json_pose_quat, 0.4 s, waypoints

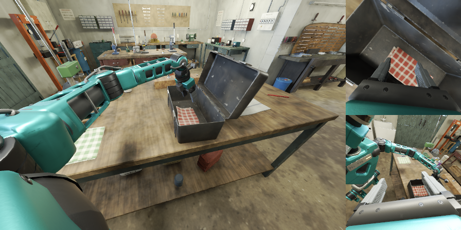R 381 -77 485, -29 83 -47, 78 49 39, 94. L 651 255 131, 38 -16 -91, -40 -92 0, 66. Camera 114 44 439, 68 40 -61, 51 -86 0
{"right": {"position": [0.381, -0.077, 0.485], "rotation": [0.339, -0.325, -0.794, -0.387], "gripper": 0.094}, "left": {"position": [0.651, 0.255, 0.131], "rotation": [0.040, 0.957, -0.199, 0.206], "gripper": 0.066}}

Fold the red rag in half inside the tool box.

{"left": {"position": [0.714, 0.258, 0.055], "rotation": [0.038, 0.948, -0.126, 0.291], "gripper": 0.035}}
